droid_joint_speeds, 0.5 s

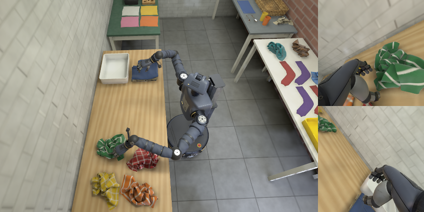R joints 93 95 -49 129 84 -81 26, 413 -395 243, 31 -14 -94, 95 11 30, 52, tips 15 13 125, 21 80 125, 4 80 125, -13 81 121, -28 83 110. L joints 91 39 -78 72 61 -67 42, 731 262 98, 11 -3 -99, -99 -11 -10, 64, tips 15 -7 124, 21 -86 125, 4 -86 125, -13 -87 122, -27 -89 109. Torso joints 508. Base. Camera 530 736 1423, -12 -52 -85, -97 24 -1

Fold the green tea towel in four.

[-0.01, -0.06, 0.00, -0.01, -0.02, 0.00, 0.01, 0.46, 0.000, 0.000, 0.000, 0.000, 0.000, 0.000, 0.000, 0.000, 0.000, 0.000, 0.000, 0.000, 0.000, 0.000, 0.000, -0.03, 0.23, 0.04, 0.16, -0.02, -0.05, 0.04, 0.33, 0.000, 0.000, 0.000, 0.000, 0.000, 0.000, 0.000, 0.000, 0.000, 0.000, 0.000, 0.000, 0.000, 0.000, 0.000, 0.000, 0.005, 0.000, -0.109]
